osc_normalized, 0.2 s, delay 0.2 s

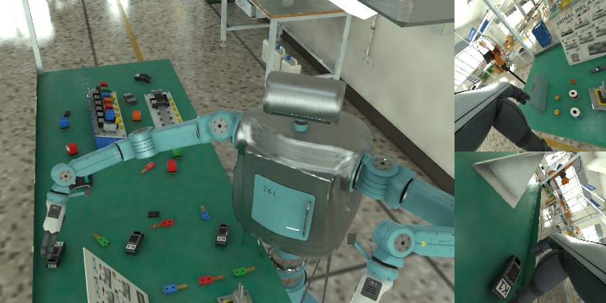R 505 -621 869, 13 -22 -97, 87 49 0, 96, tips 15 -12 123, 21 105 125, 4 105 125. L 440 320 1074, 0 0 -100, -100 -1 0, 96, tips 15 11 123, 21 -105 124, 4 -105 125. Base. Camera 1121 353 1993, -71 -39 -59, -51 86 3

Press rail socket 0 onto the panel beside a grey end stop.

[-0.001, 0.001, -0.144, 0.000, 0.000, 0.000, -0.99, 0.000, 0.000, 0.000, 0.000, 0.000, 0.000, 0.000, 0.000, 0.000, 0.000, 0.000, 0.000, 0.000, 0.000, 0.000, -1.00, 0.000, 0.000, 0.000, 0.000, 0.000, 0.000, 0.000, 0.000, 0.000, 0.000, 0.000, 0.000]
